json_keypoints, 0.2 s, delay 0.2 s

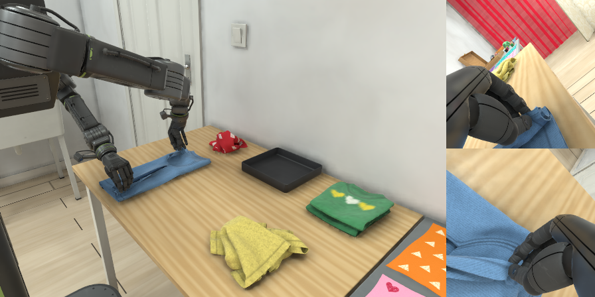R 521 46 816, 1 -41 -91, 4 91 -41, 0, tips 14 39 102, 18 49 105, 3 46 104, -11 43 103, -23 44 92. L 249 -39 792, 2 -42 -91, -3 91 -42, 0, tips 13 -40 102, 17 -50 105, 3 -46 105, -11 -43 102, -23 -44 92. Base. Camera -44 -885 1311, 58 70 -42, 77 -64 -1
{"right": {"points": [519.7, 95.7, 925.6, 521.1, 37.2, 820.3, 521.9, 55.4, 812.1], "thumb": [14.3, 38.7, 101.6], "index": [18.2, 48.6, 105.4], "middle": [3.1, 45.7, 103.9], "ring": [-10.6, 42.8, 102.6], "little": [-23.5, 44.3, 91.8]}, "left": {"points": [246.5, 11.6, 900.8, 248.6, -30.1, 787.8, 249.1, -48.2, 796.3], "thumb": [13.4, -39.8, 101.7], "index": [16.8, -49.6, 105.3], "middle": [3.5, -46.3, 104.9], "ring": [-10.6, -42.6, 102.1], "little": [-22.7, -43.9, 92.0]}, "base": [0.0, 0.0, 0.000]}

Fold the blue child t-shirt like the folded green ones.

{"right": {"points": [518.5, 108.9, 906.9, 520.4, 47.5, 803.3, 521.3, 65.5, 794.6], "thumb": [14.9, 51.5, 95.5], "index": [17.3, 36.4, 100.2], "middle": [3.6, 42.8, 102.8], "ring": [-10.6, 42.7, 102.6], "little": [-23.4, 44.3, 91.8]}, "left": {"points": [246.3, 15.9, 897.4, 248.5, -28.1, 785.4, 249.0, -46.0, 794.2], "thumb": [15.4, -52.7, 95.5], "index": [16.5, -36.7, 100.3], "middle": [3.5, -42.1, 102.4], "ring": [-10.6, -42.5, 102.0], "little": [-22.6, -43.8, 92.0]}, "base": [0.1, 0.1, 0.000]}
